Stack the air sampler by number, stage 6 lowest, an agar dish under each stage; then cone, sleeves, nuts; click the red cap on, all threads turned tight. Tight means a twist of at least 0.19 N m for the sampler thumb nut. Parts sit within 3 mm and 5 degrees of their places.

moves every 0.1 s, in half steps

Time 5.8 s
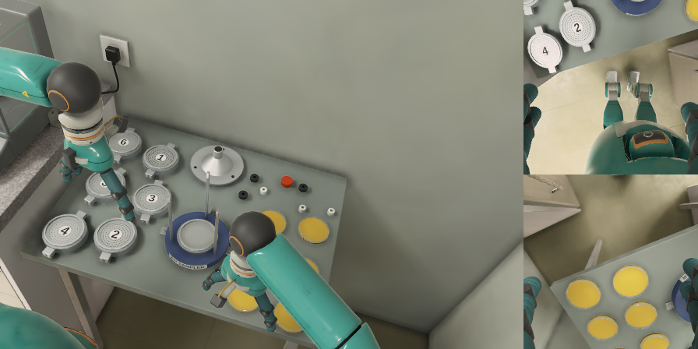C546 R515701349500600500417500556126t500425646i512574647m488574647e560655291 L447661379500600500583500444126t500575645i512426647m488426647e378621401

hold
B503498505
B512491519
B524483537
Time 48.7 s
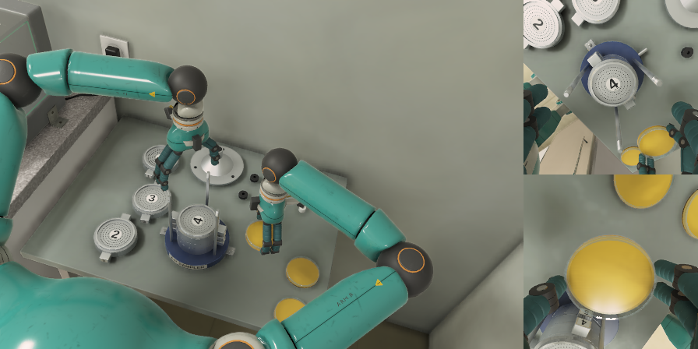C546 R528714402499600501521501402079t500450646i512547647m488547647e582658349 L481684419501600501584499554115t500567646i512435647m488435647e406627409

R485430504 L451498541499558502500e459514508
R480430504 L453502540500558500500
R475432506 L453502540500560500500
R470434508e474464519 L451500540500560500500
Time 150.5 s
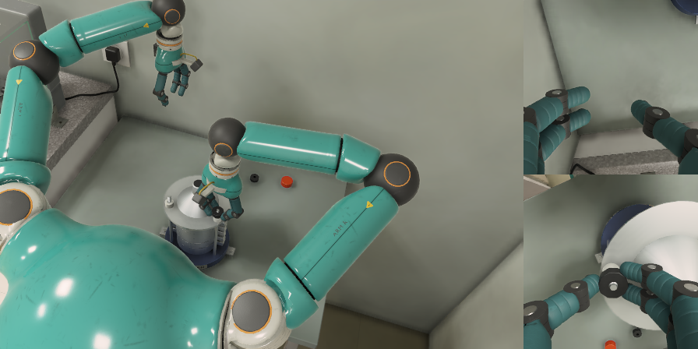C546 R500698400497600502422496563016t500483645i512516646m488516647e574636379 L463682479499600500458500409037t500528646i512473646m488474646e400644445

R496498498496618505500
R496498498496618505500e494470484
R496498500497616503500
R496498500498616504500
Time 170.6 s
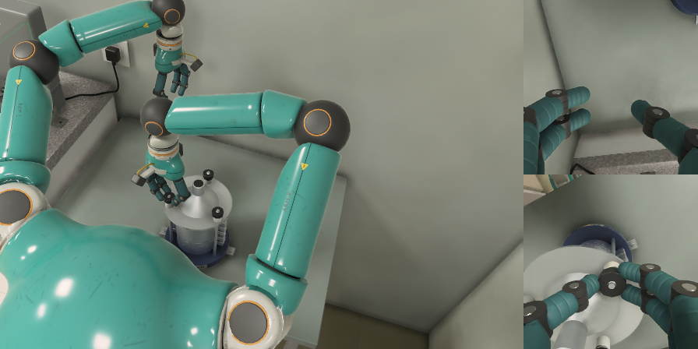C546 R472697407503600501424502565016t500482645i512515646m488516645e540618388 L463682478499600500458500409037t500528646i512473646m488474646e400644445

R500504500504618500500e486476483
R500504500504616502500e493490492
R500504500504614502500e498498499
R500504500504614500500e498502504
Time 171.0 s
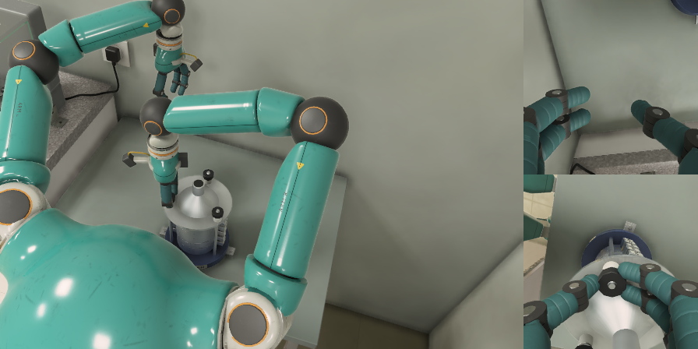C546 R472697407503600500498500600016t500482645i512515646m488516645e538615386 L463682479499600500458500409037t500528646i512473646m488474646e400644445

R498504499504614500500e499506506
R498504499504612500500e500506504
R500504500504614500500e498504504
R500504500504614500500e497500501
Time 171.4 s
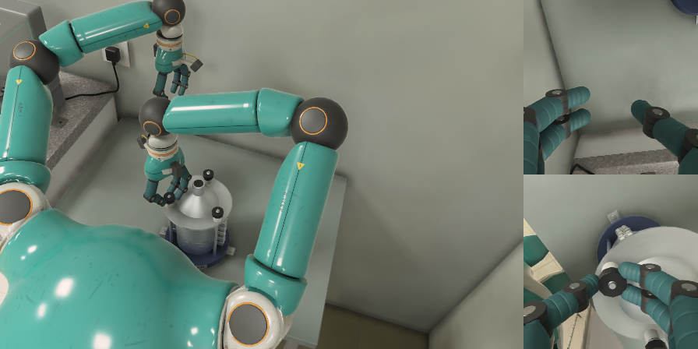C546 R472697407504600500572497569016t500482645i512515646m488516645e538616386 L463682479499600500458500409037t500528646i512473646m488474646e400644445

R500504500504602502500e499502502
R500504500502582501500e499502502
R500504500502554501500
R498504499500526500500
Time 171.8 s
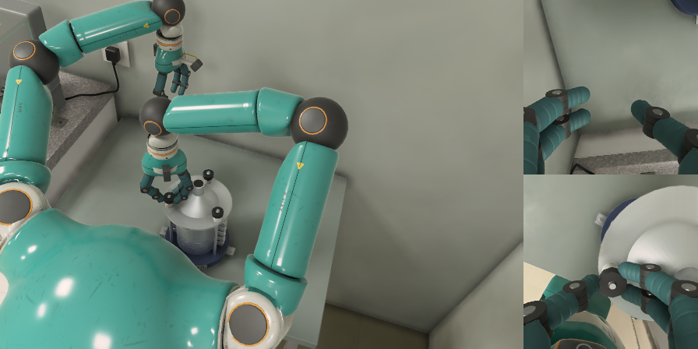C546 R472697408503600500597497525016t500483645i512515646m488516645e538616386 L463682479499600500458500409037t500528646i512473646m488474646e400644445

hold
hold
R498502499t500507498i500494498m500493498
R498500499501496498500t500502499i500498499m500498499
R499494497500478500500t500499500i500501500m500501500
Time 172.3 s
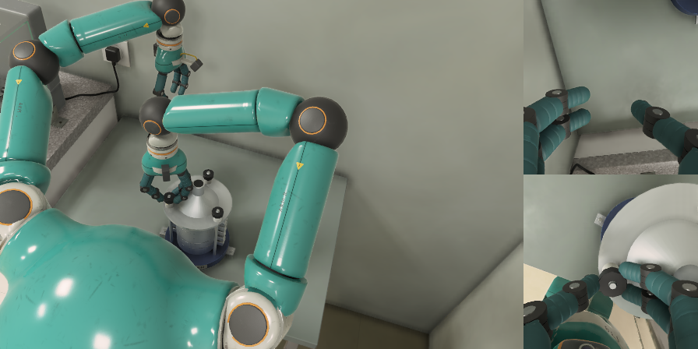C546 R472697408503600500597497524017t500482645i512516647m488517646e538615386 L463682479499600500458500409037t500528646i512473646m488474646e400644445

R501488498498454499500t500498500i500502500m500502500
R501486498496424498500t500497500i500503500m500503500e521538527
R500486500496402498500t500496500i500504500m500504500e522550534
R502492501496392500500t500495500i500506500m500505500e517546530
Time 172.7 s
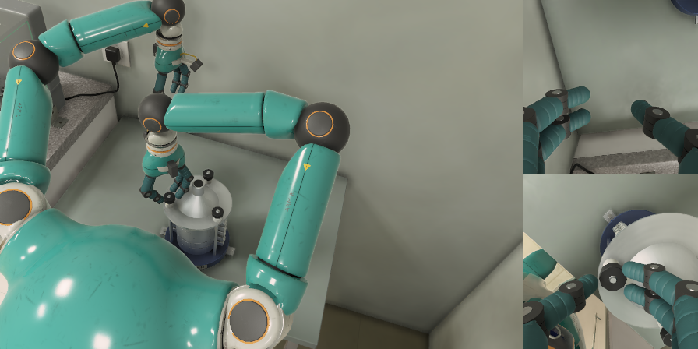C546 R472695407504600500572497569024t500479645i512519647m488520646e541622391 L463682479499600500458500409037t500528646i512473646m488474646e400644445

R503498499496390500500e514538524
R503500499496390498500
R503502499495388498500m500501501
R502500501495388498500e505532518
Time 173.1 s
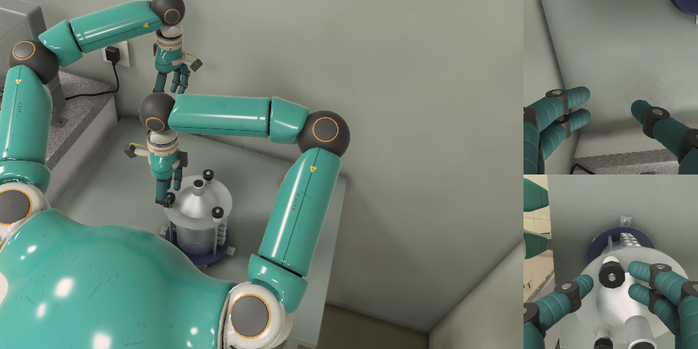C546 R472694407504600500499500600032t500475645i512524647m488524646e544630396 L463682479499600500458500409037t500528646i512473646m488474646e400644445

R502500501496390500500
R502500501496390500500e504522511
R502502501496388498500
R500500500496390498500
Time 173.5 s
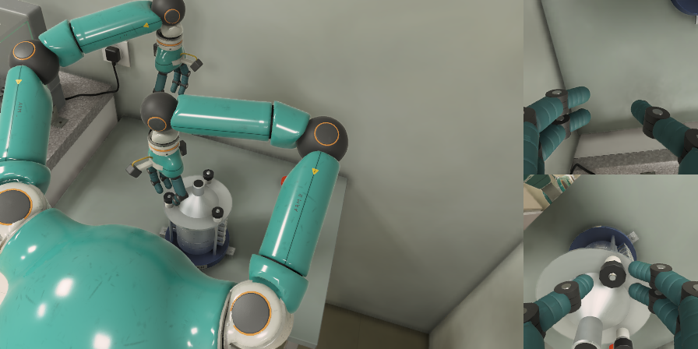C546 R473694407503600501427502568032t500475645i512524647m488524647e545636398 L463682479499600500458500409037t500528646i512473646m488474646e400644445

R499502502494390499500e500532515
R501500503494388499500
R501500503496388498500
R499500502496390498500
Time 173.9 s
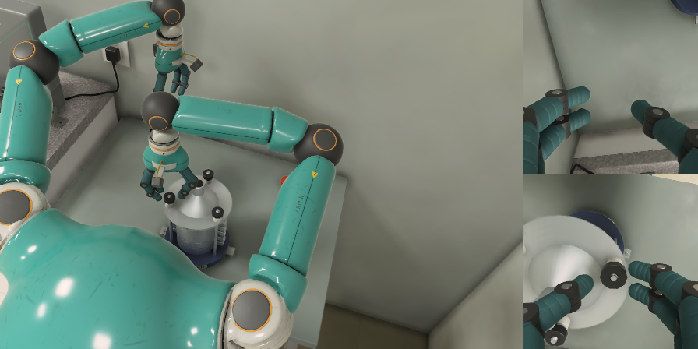C546 R473694408503600500400503492032t500475645i512524647m488524647e545643402 L463682479499600500458500409037t500528646i512473646m488474646e400644445

R499500502496390498500e497528512
R499500502496388500500e498514505
R499500502496388500500e497502501
R497502501496390498500e501494498
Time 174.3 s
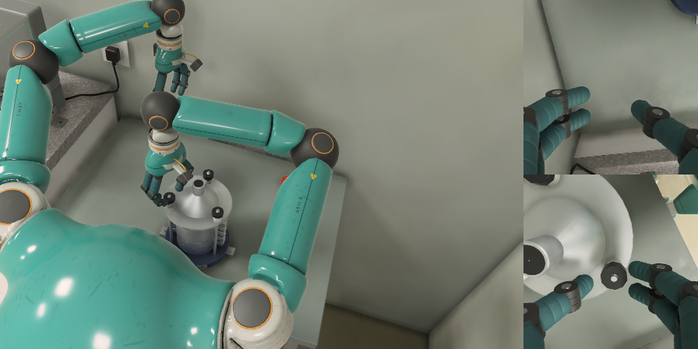C546 R473694408503600500438502422032t500475645i512524647m488524647e544647403 L463682479499600500458500409037t500528646i512473646m488474646e400644445

R497500501496390498500
R498500499495390498500e498496499
R498502499494388499500e498496499
R498498499496388500500e503498499
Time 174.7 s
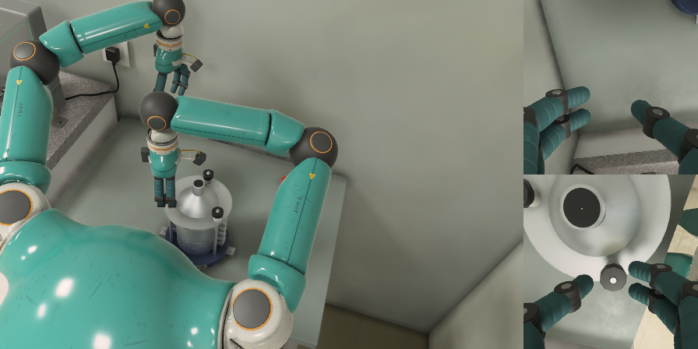C546 R472694408504600500514499401032t500475645i512524647m488524647e544647403 L463682479499600500458500409037t500528646i512473646m488474646e400644445

R498500499496388500500e500500500
R498508499496390498500
R498512499496392498500e495526511
R498516499496408500500
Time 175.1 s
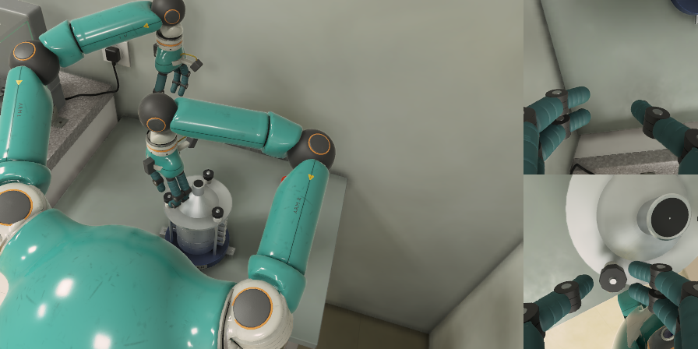C546 R472695408504600500581497442032t500475645i512524647m488524647e543650405 L463682479499600500458500409037t500528646i512473646m488474646e400644445

R500516500496432500500
R500512500498462499500
hold
hold
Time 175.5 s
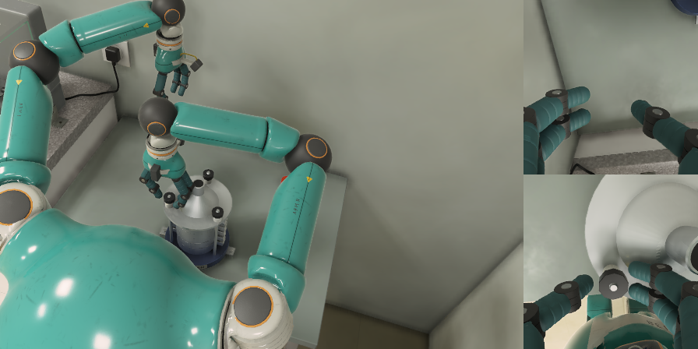C546 R472698408504600500596496472032t500475645i512524647m488524647e543654406 L463682479499600500458500409037t500528646i512473646m488474646e400644445

hold
R501498498500504500500t500507501i500491500m500491500
R501496498502510501500t500501500i500498499m500498499
R500498500502514501500t500506498i500495498m500495498
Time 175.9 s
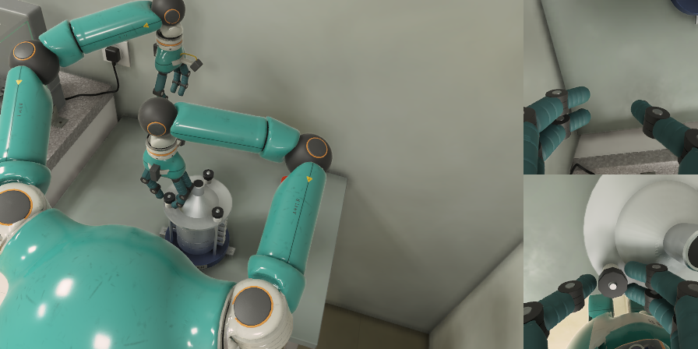C546 R472697407504600500595497468024t500479646i512520647m488520647e543653406 L463682479499600500458500409037t500528646i512473646m488474646e400644445

R500500500500520500500t500505500i500495500m500494500
R500500500502538501500t500504501i500497501m500496501
R500500500504560502500t500498501i500497501m500502501e503478493
R500500500504584502500t500503499i500498499m500498499
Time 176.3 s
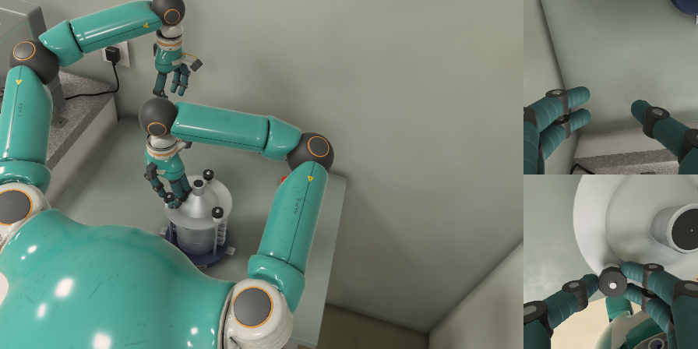C546 R472697408503600501582498443020t500481646i512518647m488518647e543651405 L463682479499600500458500409037t500528646i512473646m488474646e400644445

R502500501504604502500t500508496i500495497m500494497
R502502501504614502500
R502500501506618501500t500506498i500496499m500496499e501466487
R500498500506618501500t500506498i500495499m500495499
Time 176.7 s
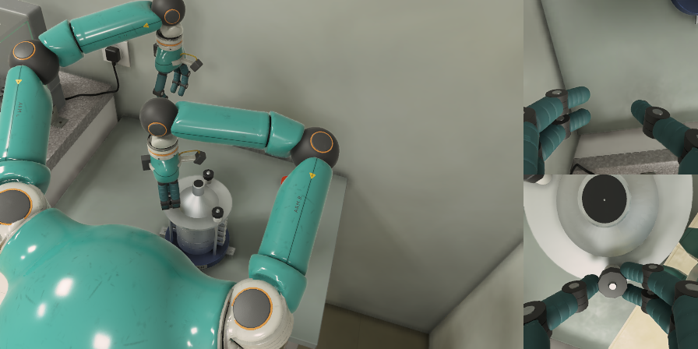C546 R472698408503600501516500401017t500482645i512517646m488517646e544645403 L463682479499600500458500409037t500528646i512473646m488474646e400644445

R500498500505618502500t500508497i500494498m500494498e503462484
R502500501504618502500t500509497m500493498
R503500499504616502500t500511496i500493498
R501498498505616502500e501466483
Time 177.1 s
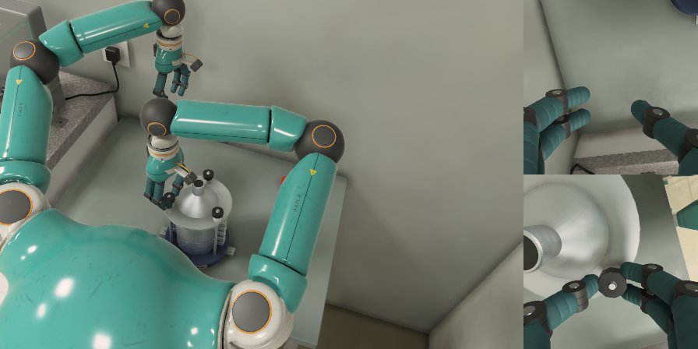C546 R472698408504600501435503424017t500482645i512516646m488516646e545638400 L463682479499600500458500409037t500528646i512473646m488474646e400644445

R501500498505618502500t500512496i500492498m500491498
R501500498504618502500m500491497e496462480
R499500497504616502500
R499500497504616500500
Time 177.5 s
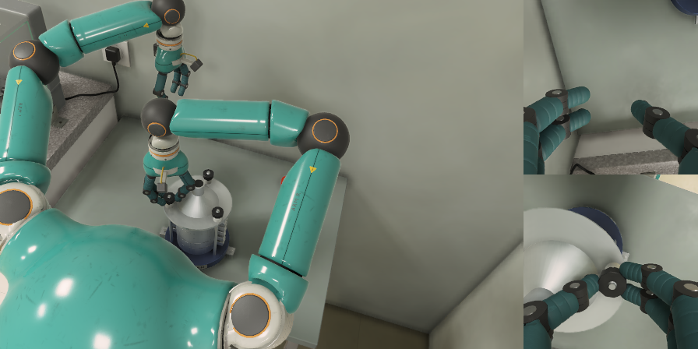C546 R472698407503600501400503500016t500482645i512516646m488516646e544631396 L463682479499600500458500409037t500528646i512473646m488474646e400644445

R499500497505618502500e488460477
R499500497505618502500
R499500497504616502500e485460476
R498500499504616502500
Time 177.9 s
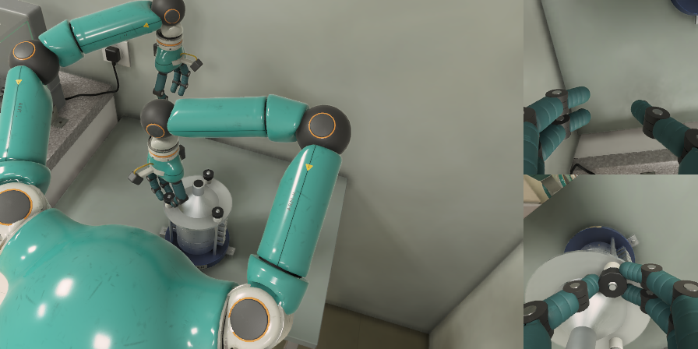C546 R472698407503600501435501576016t500483645i512516646m488516646e542622391 L463682479499600500458500409037t500528646i512473646m488474646e400644445

R496500498504616502500
R496500498504614502500e480464476
R498500499504614502500e486476483
R498500499506612501500e496498498
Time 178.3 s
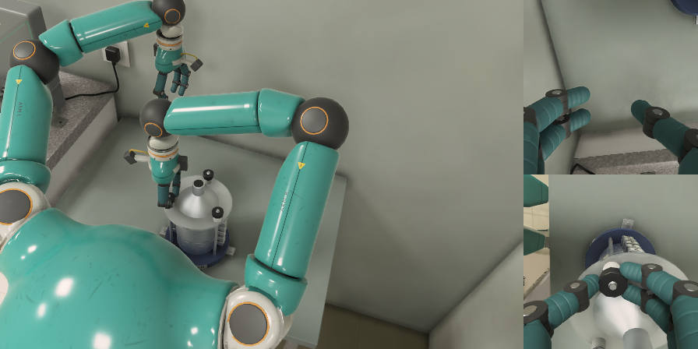C546 R472698407503600500514499599016t500483645i512516646m488516646e538616386 L463682479499600500458500409037t500528646i512473646m488474646e400644445

R497500501504612500500e500504504
R497500501504612502500e496498500
R497500501504610502500
R497500501504598502500e493490490
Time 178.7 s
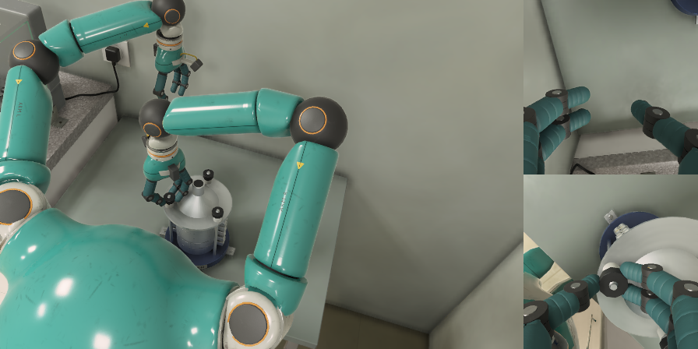C546 R472698407503600500582497557016t500483645i512516646m488517646e538615386 L463682479499600500458500409037t500528646i512473646m488474646e400644445

R497500501504580500500e495494496
R500500500503550499500
hold
R500500500500504500500
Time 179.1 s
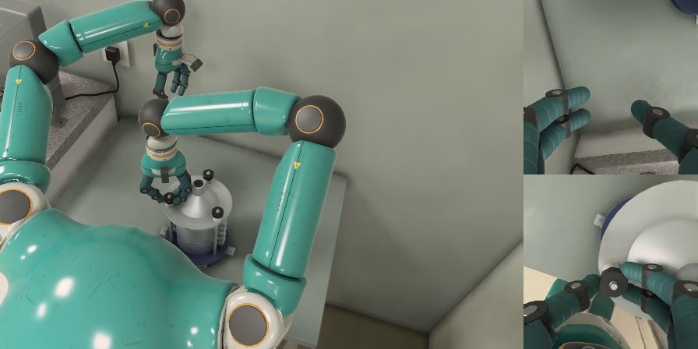C546 R472698407504600501598496521016t500484645i512517646m488517646e537614385 L463682479499600500458500409037t500528646i512473646m488474646e400644445

hold
Rt500509496
R500498500t500504499i500496499m500496499
R500496500t500499500i500501500m500501500
R498490499500484500500t500499500i500502500m500502500
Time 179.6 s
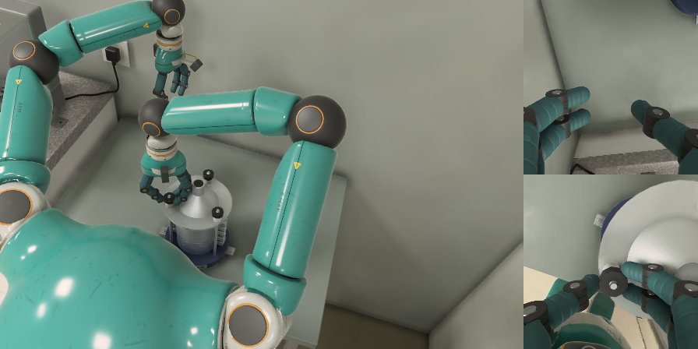C546 R472697407504600501597496522019t500482645i512518647m488518647e537614385 L463682479499600500458500409037t500528646i512473646m488474646e400644445

R499486497498462499500t500498500i500503500m500503500e517524516
R501484498498434499500t500496500i500503500m500503500e525538527
R502488501496408498500t500494500i500505499m500505499e523538526
R502492501496392498500t500494500e516534523
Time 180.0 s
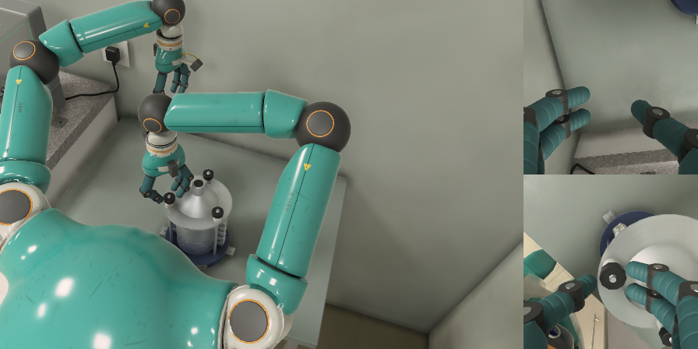C546 R472694407503600501571497570028t500477645i512523646m488523646e541620389 L463682479499600500458500409037t500528646i512473646m488474646e400644445

R503498499495388498500i500503500m500503500e514536524
R503500497495388498500
R503500499496388498500
R502500501496390498500e509534519
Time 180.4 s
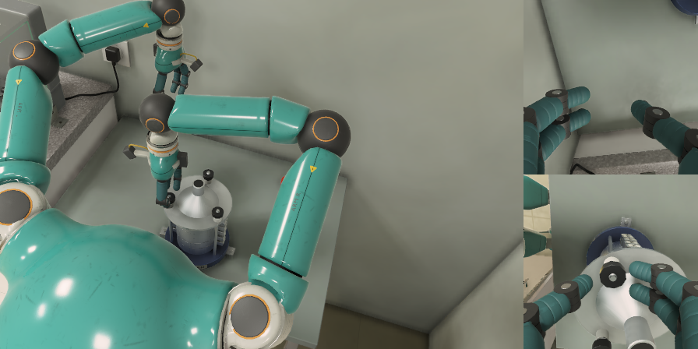C546 R472694407503600501497499600033t500475645i512525647m488525647e544628394 L463682479499600500458500409037t500528646i512473646m488474646e400644445

R502500501495390498500
R502502501495388498500
R502502501496388498500e505526513
R502500501496388498500e506516507
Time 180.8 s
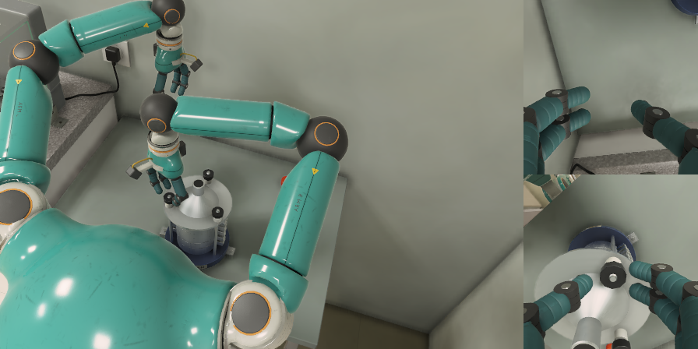C546 R473694407503600501425501566033t500475645i512525647m488525647e545635398 L463682479499600500458500409037t500528646i512473646m488474646e400644445

R502500501495388498500
R501502503495388498500
R499500502496388498500e496528514
R499500502496388498500
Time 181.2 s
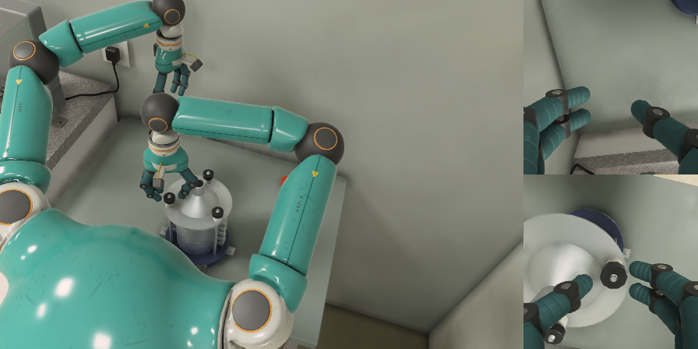C546 R473694407503600501401503489033t500475645i512525647m488525647e545641401 L463682479499600500458500409037t500528646i512473646m488474646e400644445

R500500500495390498500
R499500502495390498500e499530513
R499500502496388498500e496522509
R499500502496388498500e500512504
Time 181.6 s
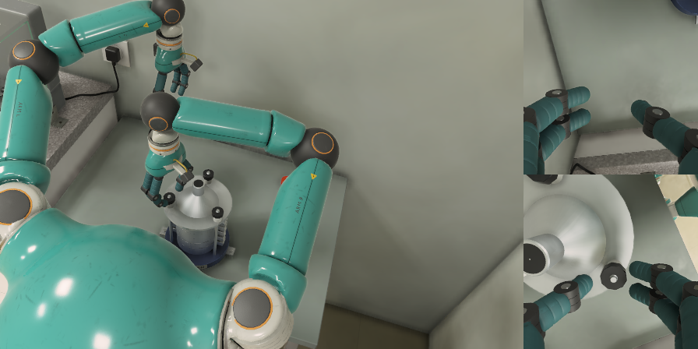C546 R473694408503600501440503420033t500475645i512525647m488525647e544647403 L463682479499600500458500409037t500528646i512473646m488474646e400644445

R497502501495388498500e501494498
R497500501495388498500
R498498499496388498500e503498499
R498500499496388500500e503494497
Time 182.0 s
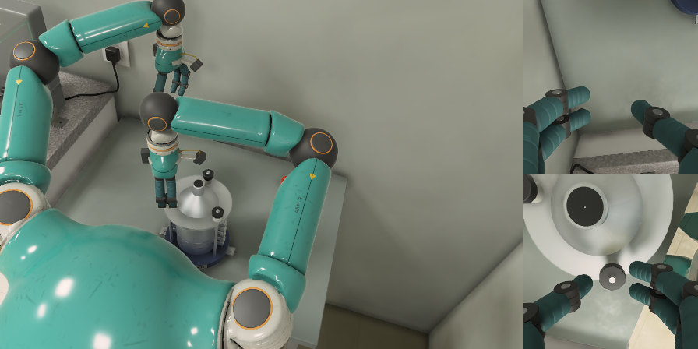C546 R472694408503600501519500402033t500475645i512525647m488525647e544647404 L463682479499600500458500409037t500528646i512473646m488474646e400644445

R500500500496388498500e503498499
R498504499496390498500e502502501
R498510499496390498500e498514505
R498516499496402498500e499522508
